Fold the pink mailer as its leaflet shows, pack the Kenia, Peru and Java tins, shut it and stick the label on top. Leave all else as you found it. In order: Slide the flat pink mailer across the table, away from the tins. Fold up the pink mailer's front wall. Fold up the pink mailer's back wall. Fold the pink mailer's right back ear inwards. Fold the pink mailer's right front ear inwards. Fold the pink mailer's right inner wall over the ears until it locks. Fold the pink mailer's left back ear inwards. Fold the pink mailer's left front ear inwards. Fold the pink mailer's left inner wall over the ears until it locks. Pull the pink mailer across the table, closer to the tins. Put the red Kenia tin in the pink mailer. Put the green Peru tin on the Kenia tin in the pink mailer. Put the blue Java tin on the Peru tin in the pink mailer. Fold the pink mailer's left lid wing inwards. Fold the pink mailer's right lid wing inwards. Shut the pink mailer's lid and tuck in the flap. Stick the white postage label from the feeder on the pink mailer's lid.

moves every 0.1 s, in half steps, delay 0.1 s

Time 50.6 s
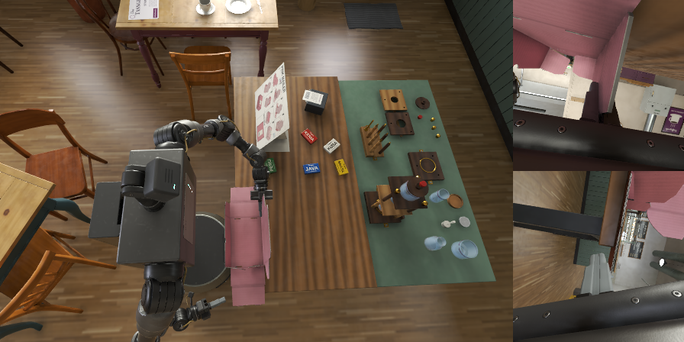C568 R476872235592512538497407538000e406801193 L519849331505532405600500505002e468797427

Re503486542 Le505472478
Re504488540 Le505474480
Re504488534 L500508500e505478482
R500500500e504490528 Le503482486
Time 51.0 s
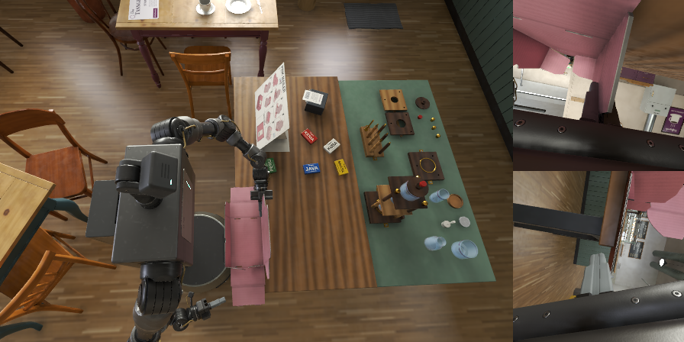C568 R476872235592512538497407537000e407798201 L519849331505532405600500505002e469791424

Re503492520
R502498500
hold
hold
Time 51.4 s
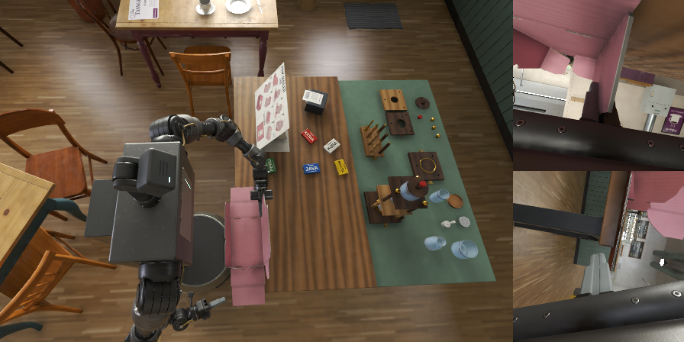C568 R476872235592513538497407538000e407797206 L519849331505532405600500505002e470788422

hold
R526500502
R552498505
R568496508500502502500
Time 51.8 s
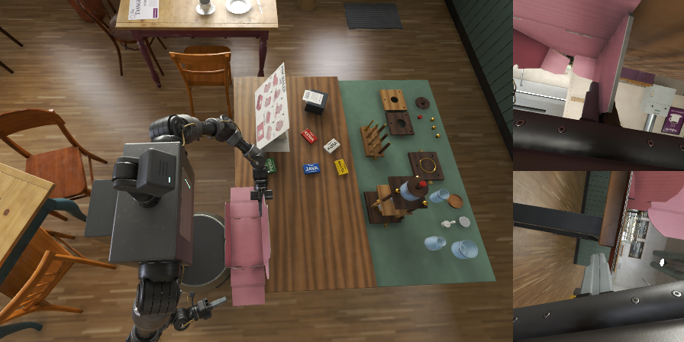C568 R479872235592513538497407538000e408797205 L519849331505532405600500505002e470788422

R562492508
R542466503496498502500
R516436503492492502500
R500412508486492503500e514432397
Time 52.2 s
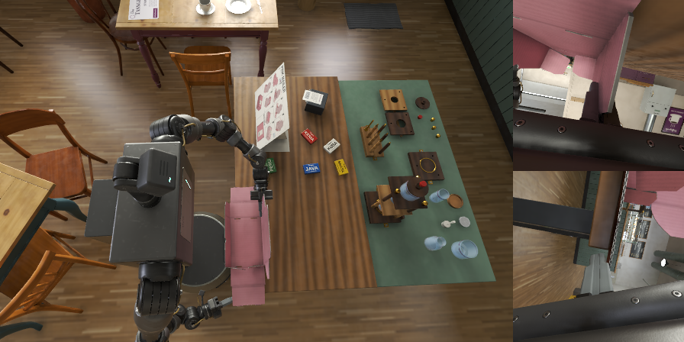C568 R489867237591514538498408539000e414796200 L519849331505532405600501505002e470788422

R497406520480494501522e518434409
R498412530474500498500
R498426538472506494540
R497438550473510490534
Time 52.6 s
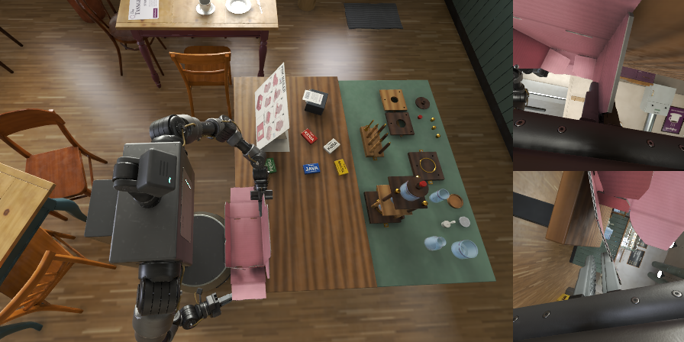C568 R489849241590521537498415553017e416784182 L519849331505531405600501505002e470788422

R498448558477514487532 L500508500
R498458566479516483500
R500468570481518481507
R509480583485518481500
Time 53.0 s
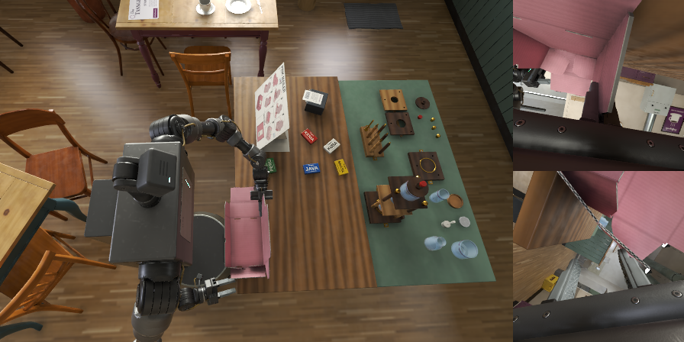C568 R488840253595517525496426567060e411787188 L519849331505531405600501505002e470788422

R520490591489518481500e489562616
R523502584491516483500e499556614
R522512567491514485495
R534516540495508490500
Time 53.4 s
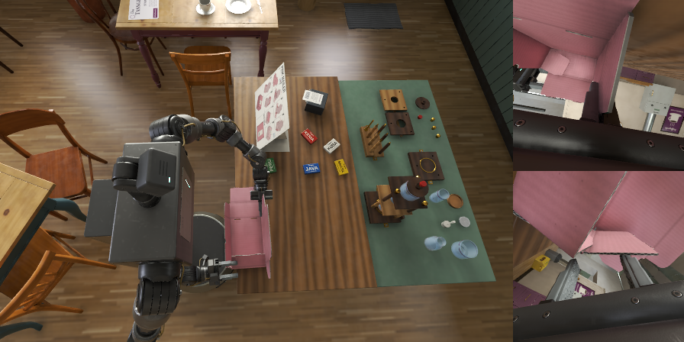C568 R491838269599507512496432573060e408799209 L519849331505531405600501506002e470788422

R551514521498504494500
R560512508
R556510503500500502504
R540508504500500502500
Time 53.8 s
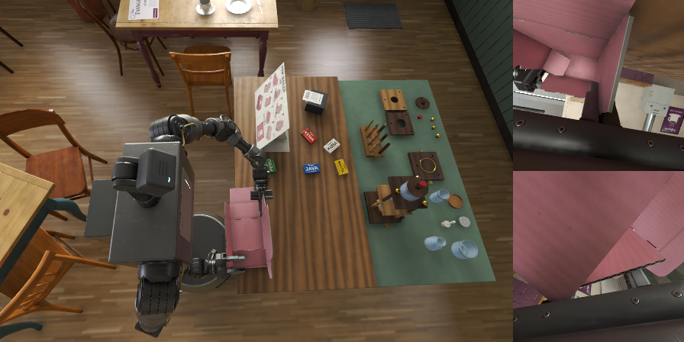C568 R500840273600502508495433574056e411804220 L520849331506532406600500506003e470788422

R524508507498500502507
R511516509486498503500
R503524508470494506500
R500530508461490512500
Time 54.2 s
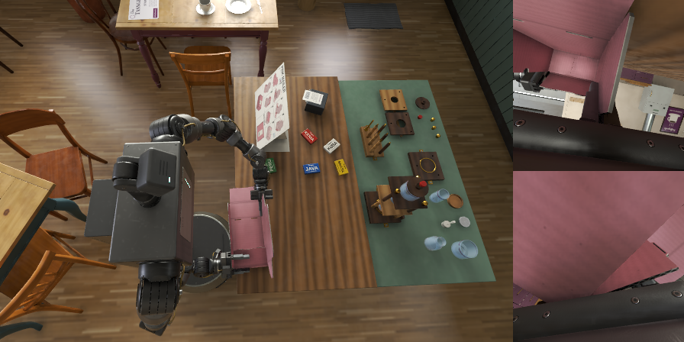C568 R504842274600504509496438578063e415805221 L520849331506532406600500506003e470788422

R498532504459486519500e520494465
R496530502456484529500e523492453
R496530500454484537497
R496526500453486541500
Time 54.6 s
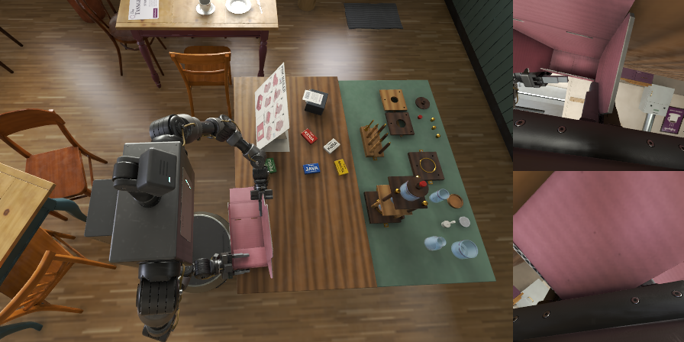C568 R503848275596523514495463593063e419804216 L520849331506532405600500506003e470788422

R496522496453488541486
R494522496453492541500
R490524493453496539495
R482526495454500533500
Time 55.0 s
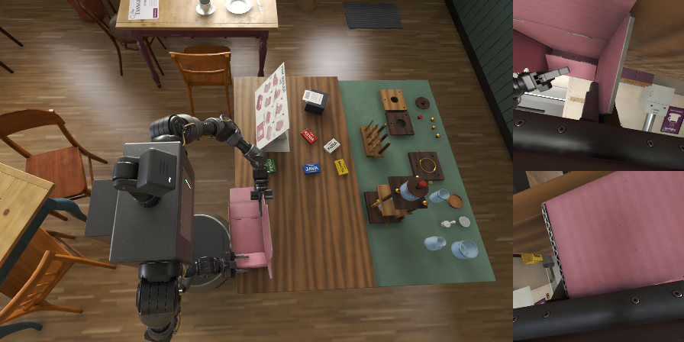C568 R502853275585553509494493600045e421804213 L520849331506532405600500506002e470788422

R479526491456502527490e469514582
R485520489473502518500e472508556
R499512490490502507490
R505508488500502502490
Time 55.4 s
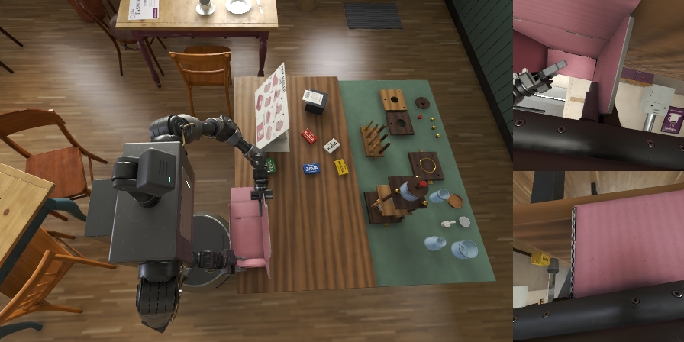C568 R499856273574567496493514599035e417806224 L520849331506532405600500506002e470788422

R507508488504502498468
R509508487506504498500
R509508485506504498500
hold
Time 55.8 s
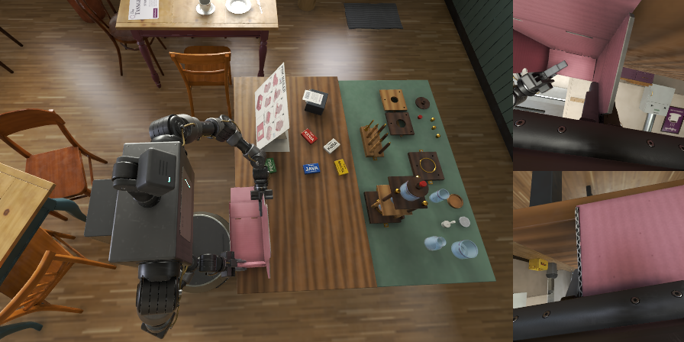C568 R499855273574567502492506600021e417805219 L520849331506532405600500506002e470788422

hold
R509510491492504500500
hold
hold
R502516496493504512497
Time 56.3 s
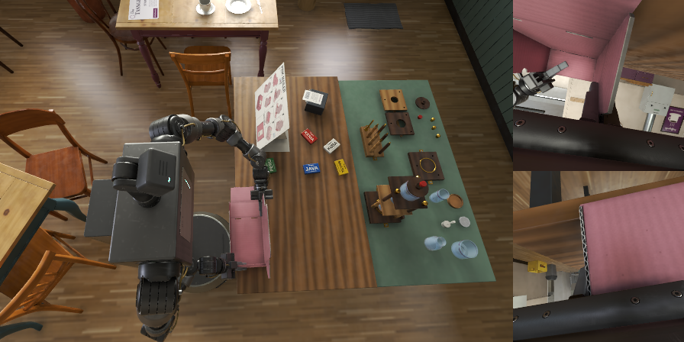C568 R499856272574567503492504600010e418804216 L520849331506532405600500506002e470788422

R496522496493504524500
R492528496490502529496
R490528495490502529500
R492526496491502521500
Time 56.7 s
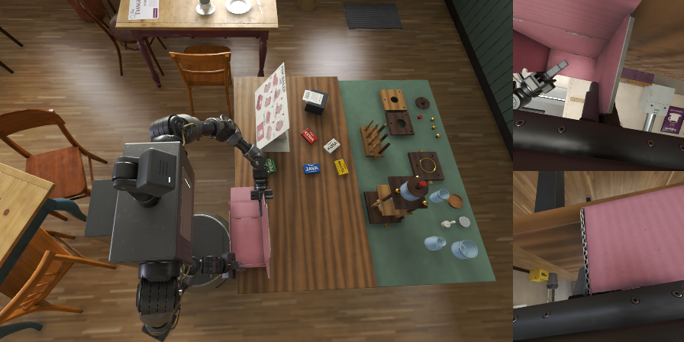C568 R498857272566575502492504600011e419805217 L520849331506532405600500506002e470788422

R494520496
hold
hold
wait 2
R498510498494502504514
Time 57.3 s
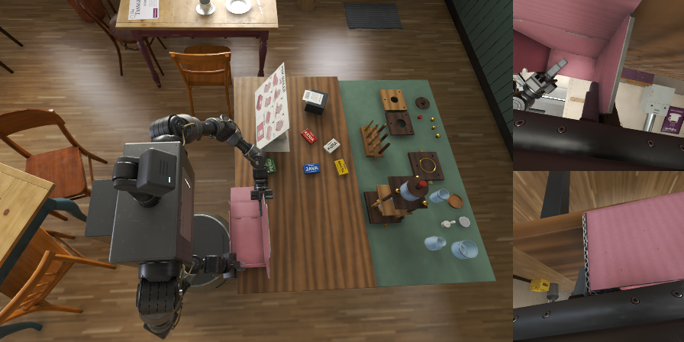C568 R498858271560580502492504600010e419806219 L520849331506532405600500506002e470788422

R500502500
R502500500
R504498500
R506490500494500496500
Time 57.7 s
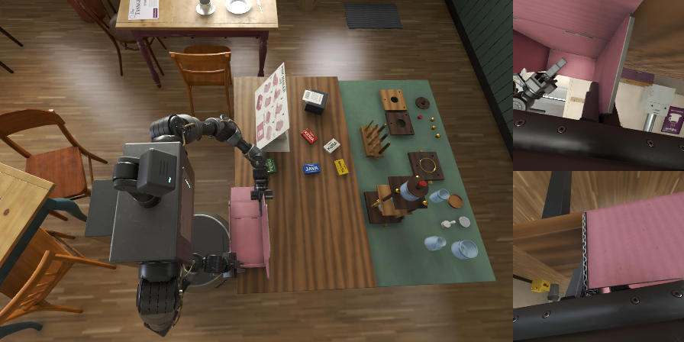C568 R497858272559581500492506600024e419806222 L520849331505532405600500506002e470788422

R512482497495500492500e489500521
R526488498e492502526
R542500501
R554508503
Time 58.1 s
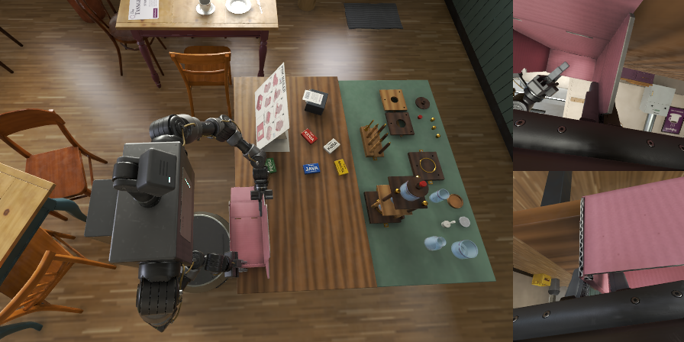C568 R501855272561579498493508599024e418807225 L520849331506532405600500506002e470788422

R552510503
R534518502
R512526501
R500528500
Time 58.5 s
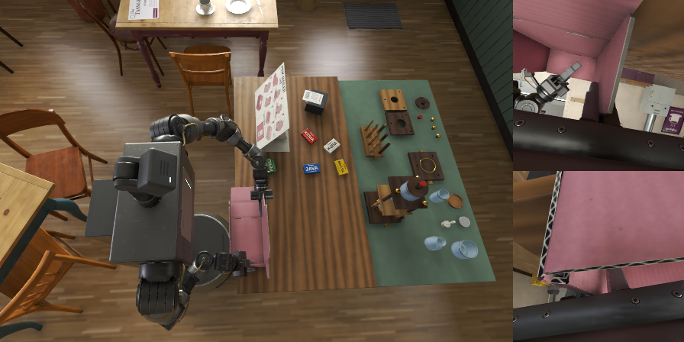C568 R509858272561579498493508599024e424808226 L520849331505532406600500506002e470788422

R500532498
R500530498
hold
hold
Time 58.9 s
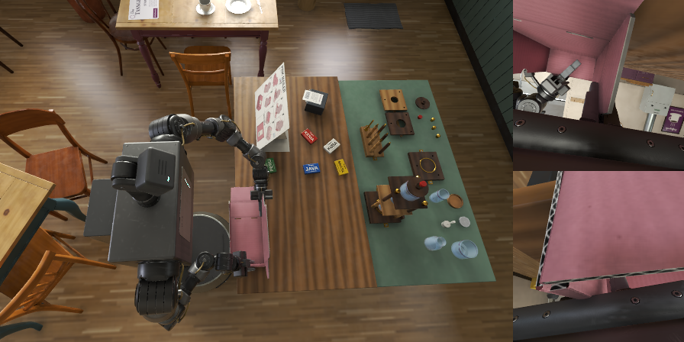C568 R509859273559581499492507599024e425808226 L520849331506532406600499506002e470788422

hold
hold
R504508496507500490476
R504494496515500489500
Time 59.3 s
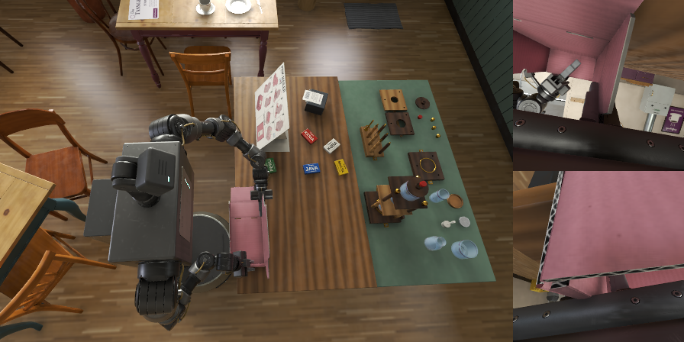C568 R508859273557582499492507599024e425808226 L520849331506532406600499506002e470788422

R506492494513502489500
R504496494
hold
hold
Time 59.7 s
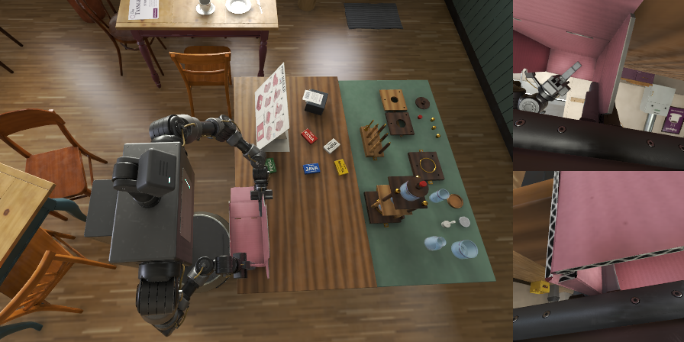C568 R509858272560580504494500600009e424807221 L520849331506532405600500506002e470788422

hold
hold
R486502497500500496500 L488506497500502500500
R474502496500502496500 L480506495500504500521
R476502499 L480506497
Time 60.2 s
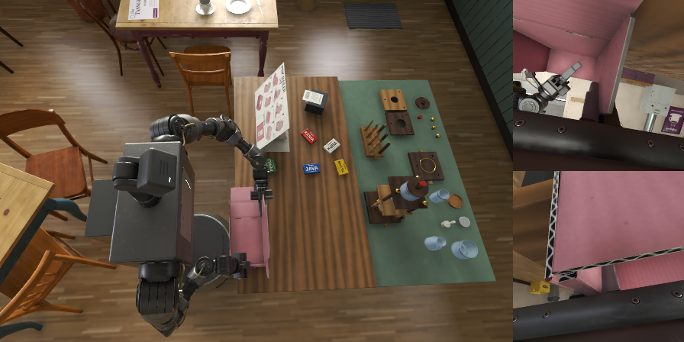C568 R508858272560580504494500600009e423807221 L519849331505532405600500505002e470788422

hold
hold
hold
hold
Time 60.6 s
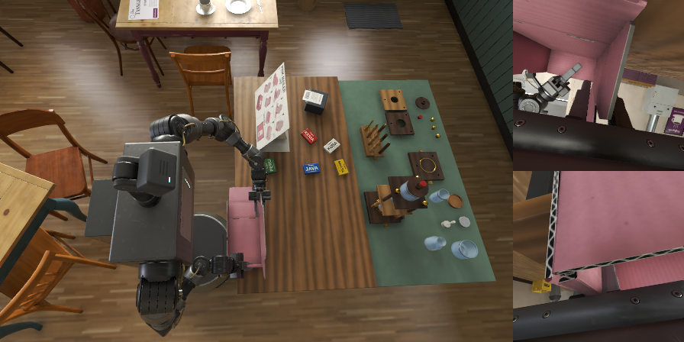C568 R506858272561579503495500600009e421806221 L517850331504532405600500504023e469788422

L500500504
L500500532
L500500562502500502500
L501502582
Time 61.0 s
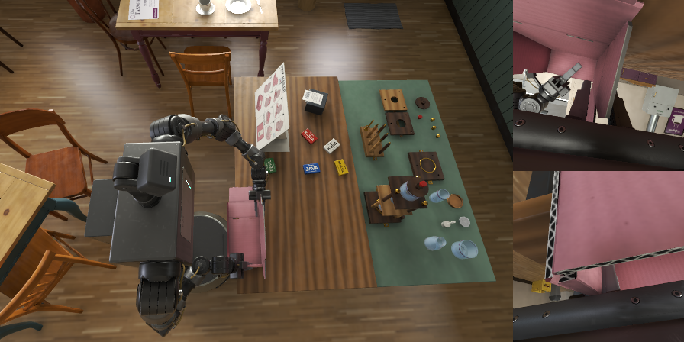C568 R506858272561579503495500600009e421806221 L517850332504532405600500504023e469788423

L499500582
L499500582
L495500578502498500540
L468508556510498501540
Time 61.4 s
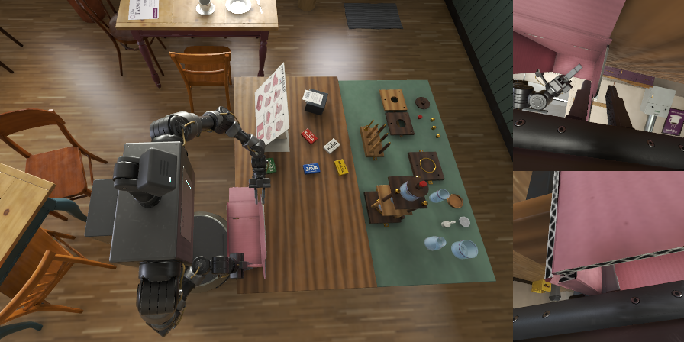C568 R506858272561579503495500600009e421806221 L517850349504533406600500504023e468783431

L442516528518500499540
L440520504522500497540
L458518491520500499540
L483512489512500501540
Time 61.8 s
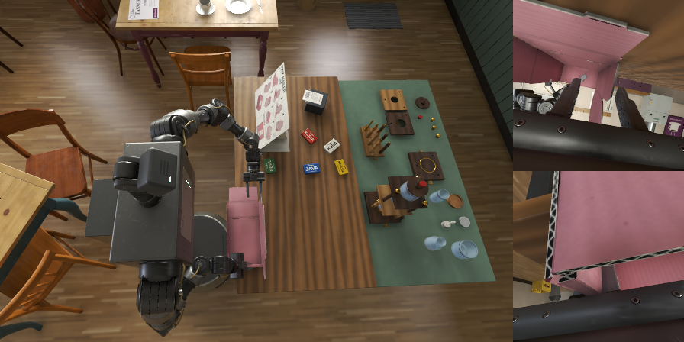C568 R506858272561579503495500600009e421806221 L508852357505543410600499505059e459780438

L497506488504500500537
L501506456
L495508422
L475506424
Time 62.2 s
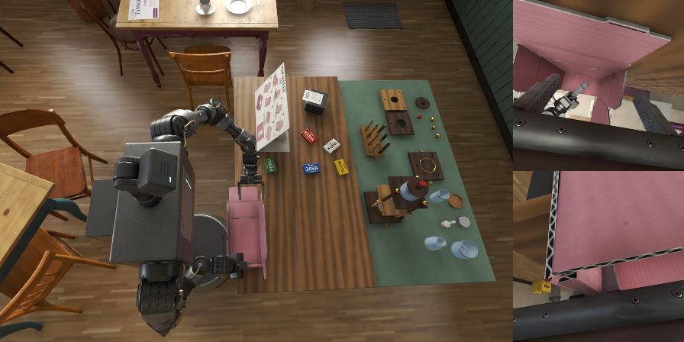C568 R506858272561580503495500600009e421806221 L506854353505547412600499505110e458781438

L455502451
L448500467
L456500461
L477500450
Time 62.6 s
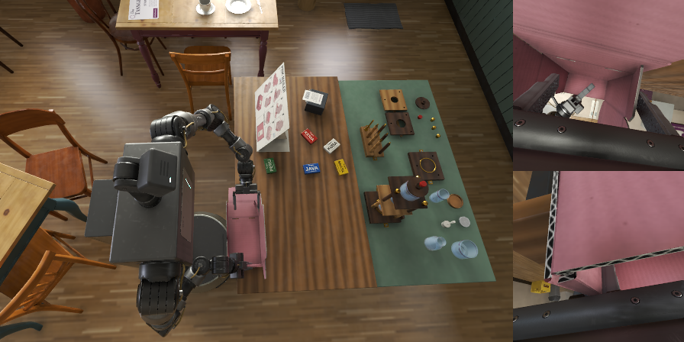C568 R506858272561579503494500600009e421806221 L499855341505547412600499505110e454785434

L498500442
L510500438
L511500451
L502500504
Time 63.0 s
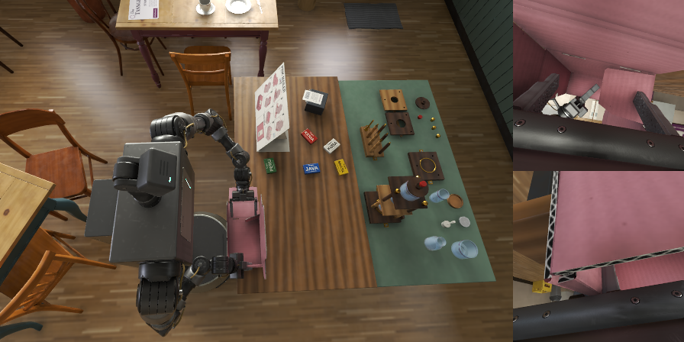C568 R506858272561580503495500600009e421806221 L497855331506547412600499506110e454789429

L496500566
L493500608
L491500612
L484500603
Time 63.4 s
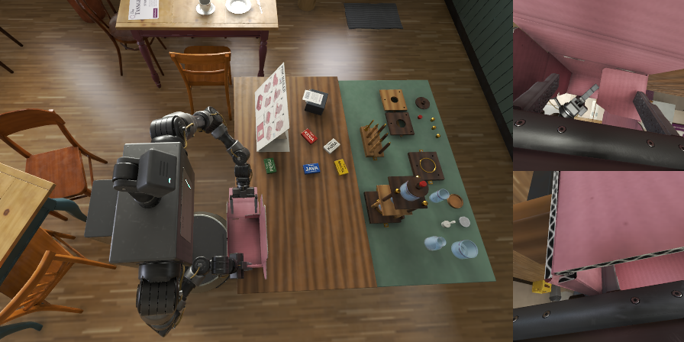C568 R506858272561579503495500600009e421806221 L496855339505547412600499505110e452786434

L467500584
L437500544
L420500503
L445500453e476508497
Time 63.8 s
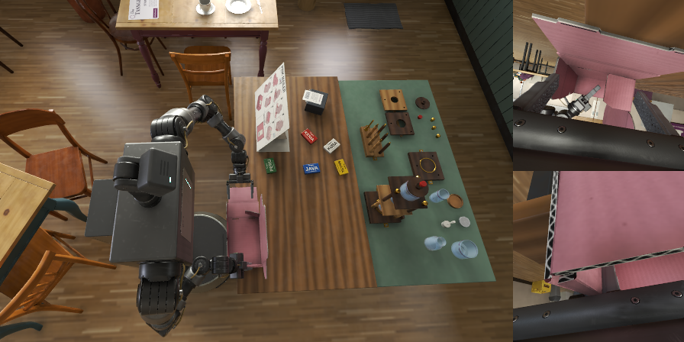C568 R506858272560580503494500600009e421806221 L489855356505547412600499505110e446779443

L491500419
L547500425
L579502451
L582500469
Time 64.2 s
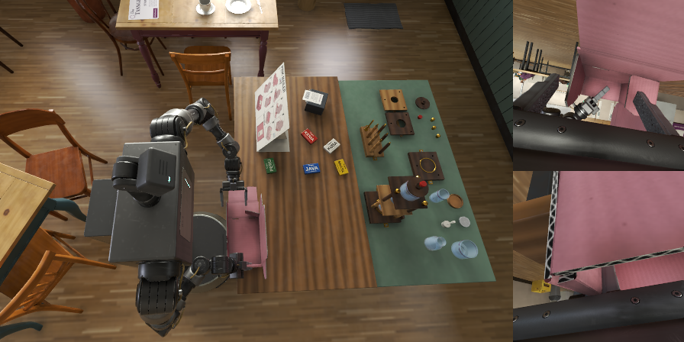C568 R505858272561579503495500600009e421806221 L485855344505547412600499505110e445783440

L562498468
L531498460
L507500452
L497500446
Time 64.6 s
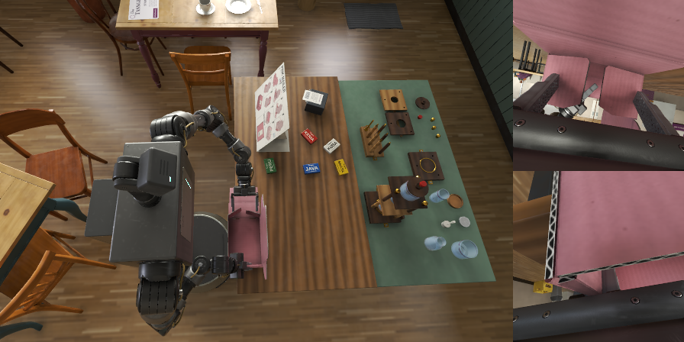C568 R506858272560580502496500600009e421806222 L498855338504547412600499504110e455786433

L497500444
L498500440
L500500438
R500502504502498498500 L502500438
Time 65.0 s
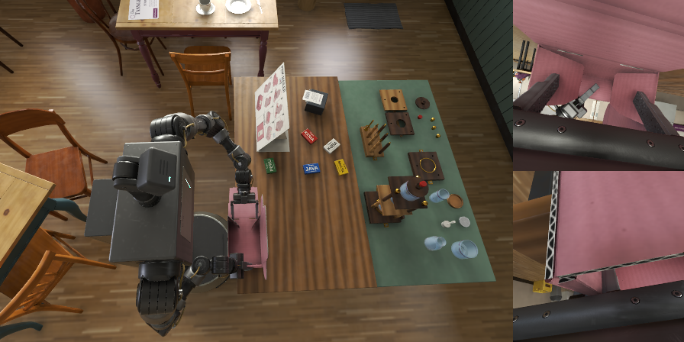C568 R506858271561580502495501600009e421806221 L498855327505547412600499505110e456790427

L501502444
L500502466
L500500496
L497496544
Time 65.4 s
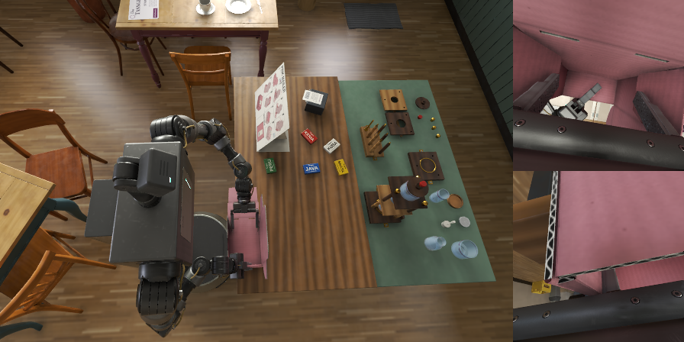C568 R506858272560580503495500600009e421806221 L498855317505547412600499505110e458794420

L497492586
L495492614
L491490612498498502460
L480486593487484511460
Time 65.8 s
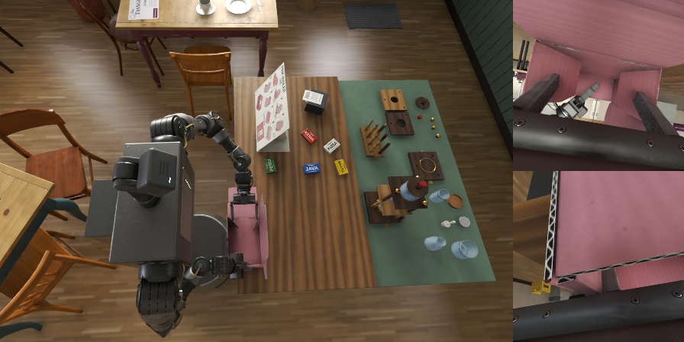C568 R506858272560580503494500600009e421806221 L497854331505547412600499505110e455789430

L468484566473468520460
R498502500 L457482547466458526460
L456480537464454524460
L454482533464454524460
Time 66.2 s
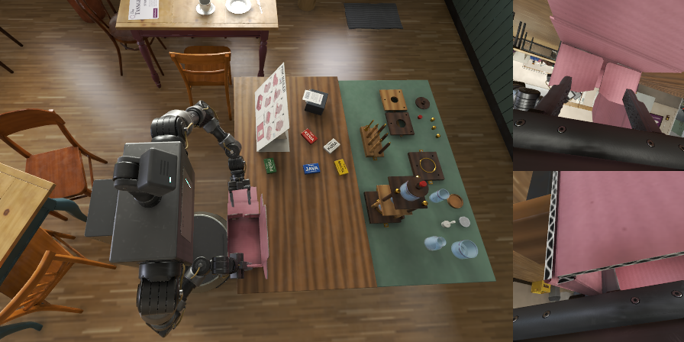C568 R506858272561579504494500600009e421806220 L491850347519533408595516525061e434784440

L454486531464454524460
L452492533464452524460
L454498533466452524500
L456512531466454524500
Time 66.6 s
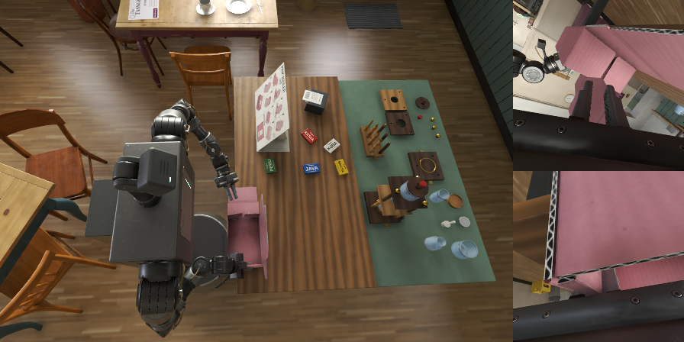C568 R506858272561579504494500600009e421806220 L482848353541518411581536545011e418784439

L458522529464454524500
L464536526464454524500
L469546522466454524500
L473556518466454526500
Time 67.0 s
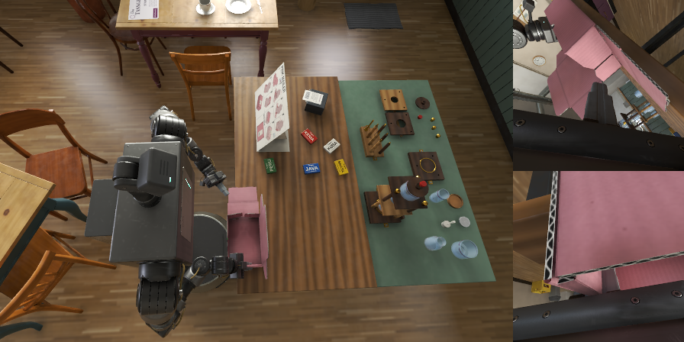C568 R506858272561579504494500600009e421806220 L474852360566507425557561556000e398786429

L477562515466454526500
L483566513466454526500
L485564509466454526500
L487556511466452526500
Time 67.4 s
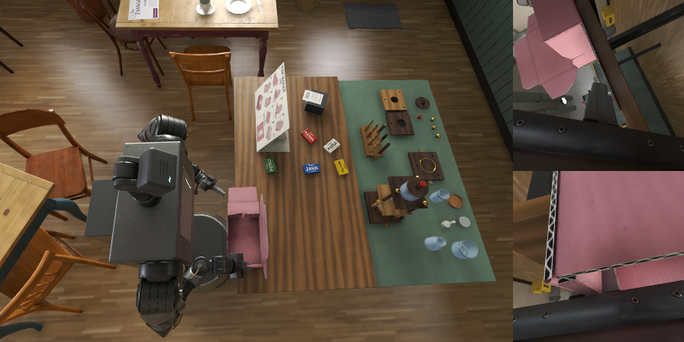C568 R506858272561579503495500600009e421806221 L469863364585506448527581552000e387793409

L489542511470456524500
L492526507483470515500
L498510502494488506500
hold
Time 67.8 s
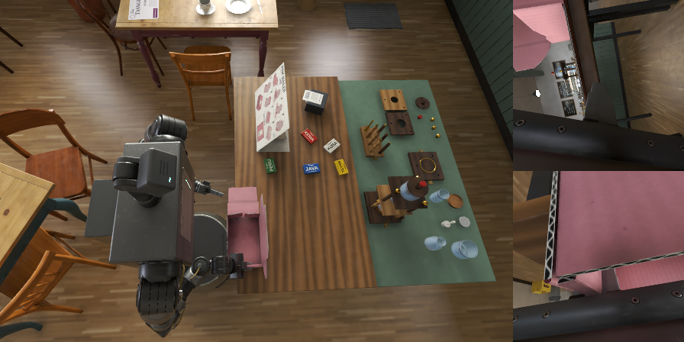C568 R505858272561579504495500600009e421806221 L466872366595512472500592538000e382796391

hold
L500500500
hold
hold
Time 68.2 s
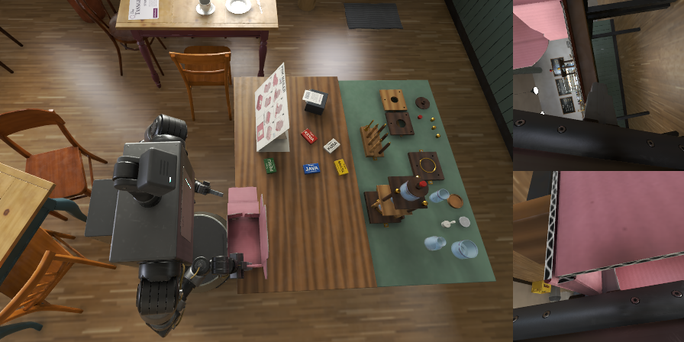C568 R505858272561579503495500600009e421806221 L467873366595512473499593538000e382796390

L500498500
L500498502
hold
hold
hold
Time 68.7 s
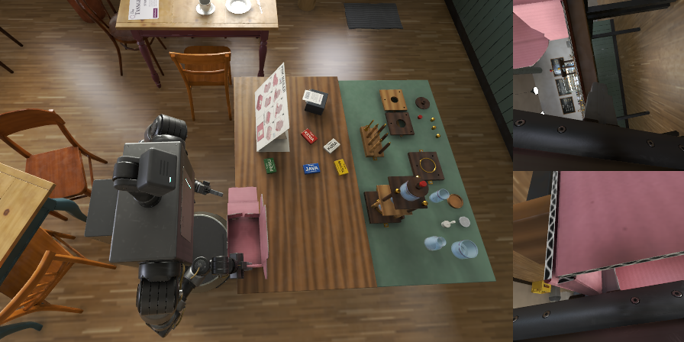C568 R505858272561579503495500600009e421806221 L467872366595512473499592538000e382796390

L528498500
L556496499500498502500
L574496499
L566492498500498500500e526514506
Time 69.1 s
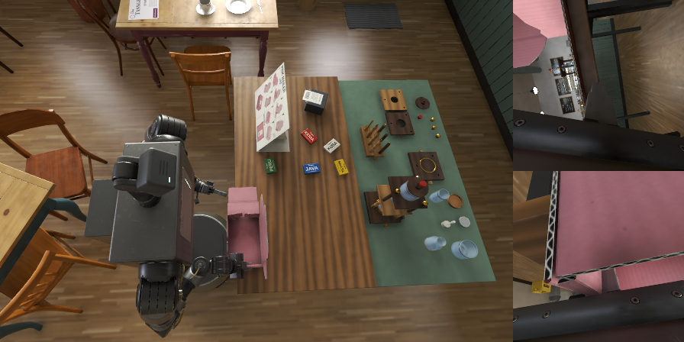C568 R505858272561579503495500600009e421806221 L474872366596512473499593538000e383797390

L540464500504502500500
L512436499510506505500
L504416492517514509500
L517410483523518511522
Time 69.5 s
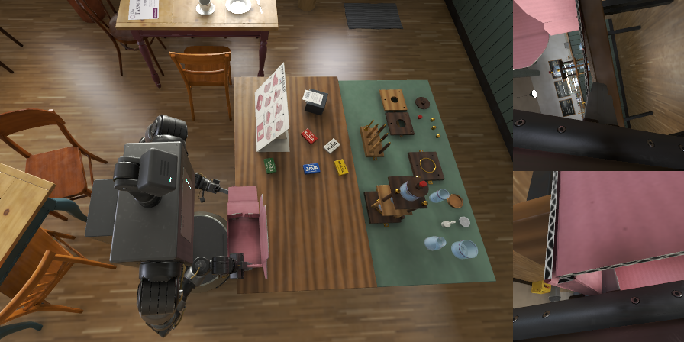C568 R505858272561579504495500600009e421806221 L481864365595516472497591542000e383796394

L532420476529522514500
L542434473533524516540
L550444463533526520530
L555448455533524520529
